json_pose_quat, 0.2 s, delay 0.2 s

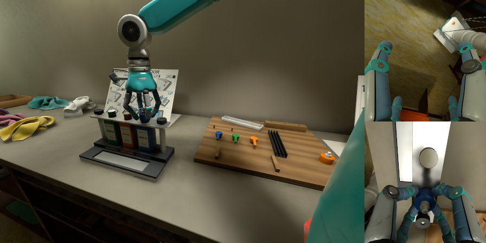R 510 -279 956, 0 0 -100, -27 -96 0, 33, tips 0 -24 123, 23 0 123, 0 22 123, -23 0 123. L 346 300 1220, 0 0 -100, 0 -100 0, 126, tips 0 73 123, 73 0 123, 0 -73 123, -73 0 123. Base. Head -46 23. Camera 141 -66 1110, 64 -66 -39, -72 -70 0
{"right": {"position": [0.510, -0.279, 0.956], "rotation": [0.001, -0.990, 0.138, -0.001], "gripper": 0.033, "thumb": [0.000, -0.024, 0.123], "index": [0.023, 0.000, 0.123], "middle": [0.000, 0.022, 0.123], "ring": [-0.023, 0.000, 0.123]}, "left": {"position": [0.346, 0.300, 1.220], "rotation": [0.000, 1.000, 0.000, -0.001], "gripper": 0.126, "thumb": [0.000, 0.073, 0.123], "index": [0.073, 0.000, 0.123], "middle": [0.000, -0.073, 0.123], "ring": [-0.073, 0.000, 0.123]}, "base": [0.000, 0.000, 0.000], "head": [-0.797, 0.404]}

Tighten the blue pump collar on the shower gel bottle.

{"right": {"position": [0.509, -0.280, 0.956], "rotation": [-0.002, -0.950, -0.311, -0.002], "gripper": 0.040, "thumb": [0.000, -0.026, 0.123], "index": [0.027, 0.000, 0.123], "middle": [0.000, 0.027, 0.123], "ring": [-0.027, 0.000, 0.123]}, "head": [-0.794, 0.403]}
